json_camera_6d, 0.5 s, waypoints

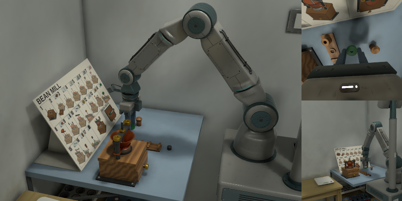R -83 100 1389, -1 89 46, 35 -42 84, 35. Camera 767, 1 -89 -46
{"arm": {"position": [-0.083, 0.100, 1.389], "rotation": [-0.937, -0.171, 0.305, 0.350, -0.423, 0.836], "gripper": 0.035}}

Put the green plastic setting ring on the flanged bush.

{"arm": {"position": [-0.089, 0.028, 1.196], "rotation": [-0.973, -0.110, 0.203, 0.231, -0.437, 0.869], "gripper": 0.000}}
